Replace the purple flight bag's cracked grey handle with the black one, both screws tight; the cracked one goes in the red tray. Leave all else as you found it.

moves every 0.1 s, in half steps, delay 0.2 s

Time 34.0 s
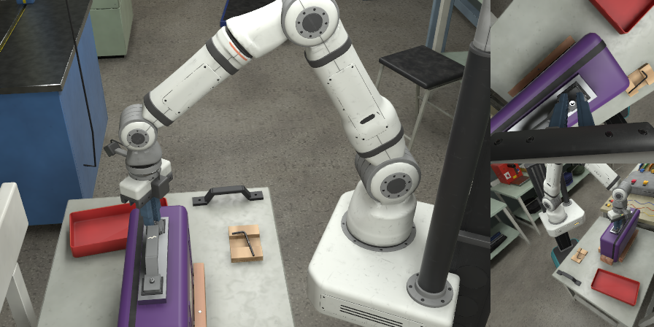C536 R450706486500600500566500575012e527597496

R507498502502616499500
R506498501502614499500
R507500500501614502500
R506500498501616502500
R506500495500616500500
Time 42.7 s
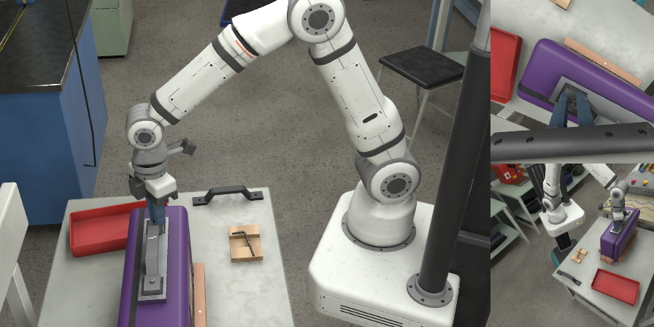C536 R453706485500600500546500411013e529596496

R500500500500528500500
R500500500
hold
hold
hold
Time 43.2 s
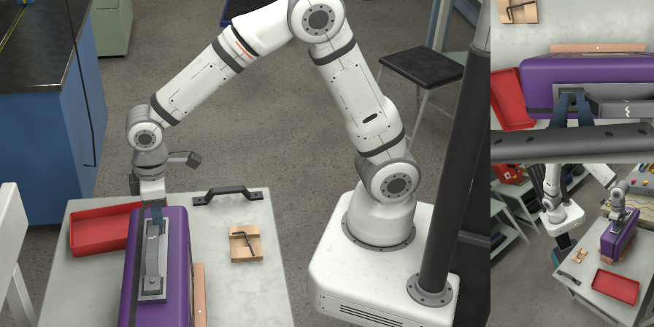C536 R453706485500600500517500401013e529596495

hold
R500500500500492500500
R500500503500454500500
R496500505499414498500
R496500505499392498500
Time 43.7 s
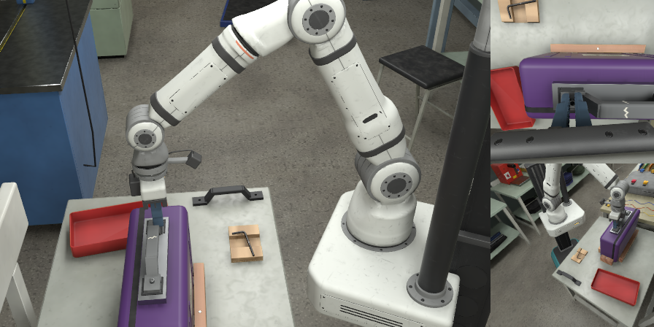C536 R453706485500600500537500407007e529596495

R495500506498386501500
R494500505498384501500
R494500502500384500500
R494500502500386500500
R493500500498386501500
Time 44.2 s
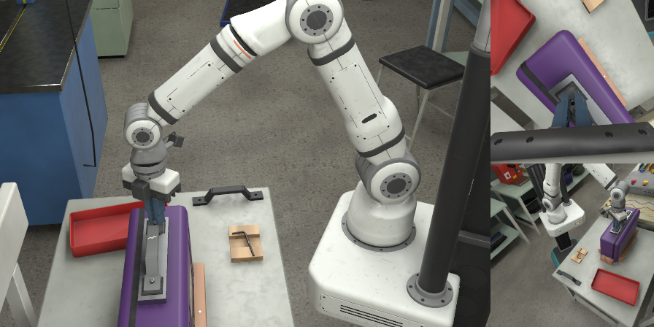C536 R452706486501600500598499482007e528596496

R494500499498386501500
R493500498500384500500
R495500496500384500500
R496500495498386501500
R496500495498386501500
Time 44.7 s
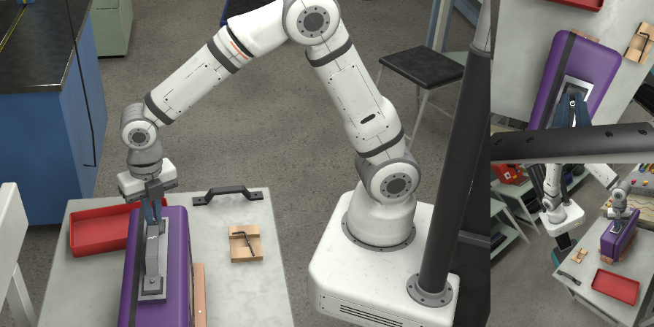C536 R450706486501600500574499568007e527597496

R498500494498392501510
R499500496500430500505
R499500498500472500500
R500500500
hold
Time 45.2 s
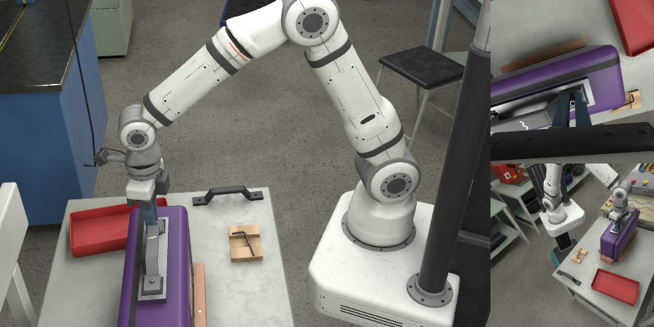C536 R450706484500600500511500599012e527597495

hold
R501500502500546500500
R502500506500592500500
R503500508500614500500
R504500505500614500500
R505500504502614499500
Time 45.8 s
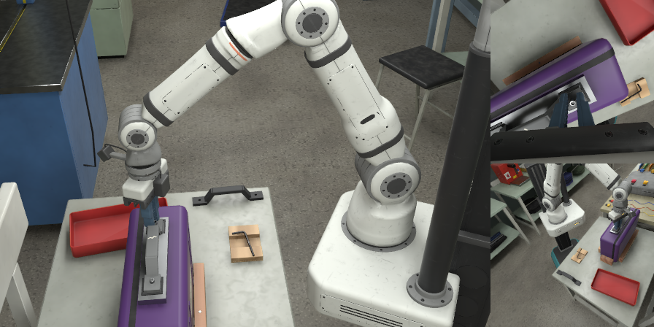C536 R450706485500600500550500587012e527597496

R505498504502614499500
R507498502500614500500
R507500500501616502500
R507500500502616499500
R506500498502614499500
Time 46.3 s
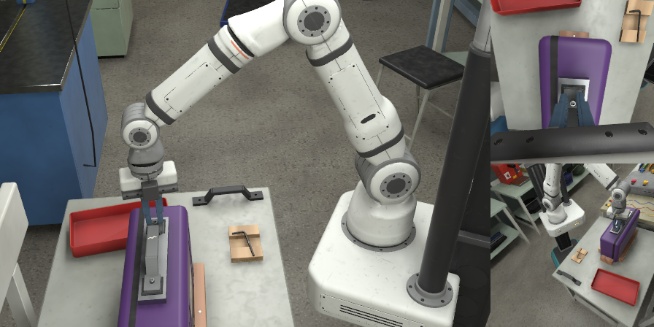C536 R451706486500600500600500504012e528596496

R505500496500614500500
R506500495500616500500
R505498494500616500500
R504498495502608499487
R502500496502568499500
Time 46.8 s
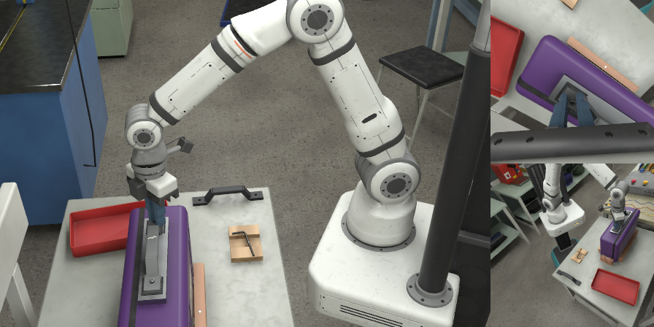C536 R453706485500600500555500416012e529596496

R500500500500528500500
R500500500
hold
hold
hold
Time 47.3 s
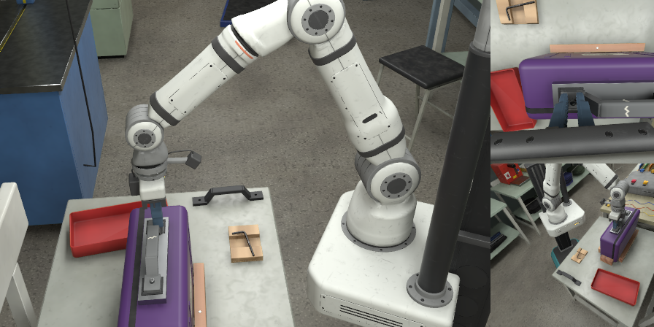C536 R453706485500600500516500401012e529596495

hold
R498500501500492500500
R500500503500454500500
R496500505500412500500
R496500505500390500500
